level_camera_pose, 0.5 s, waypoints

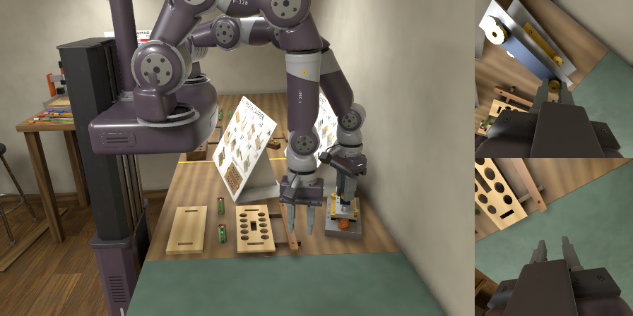R 133 497 752, 1 100 0, 97 0 -25, 33. L 287 508 927, 0 100 -1, 37 -1 -93, 23. Base. Camera 1488, -1 39 92, 100 3 0
R533624438501600500597500475033 L572627482500600499537499407023 B500500500

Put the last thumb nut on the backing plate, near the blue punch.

L572627482500600500476500403020
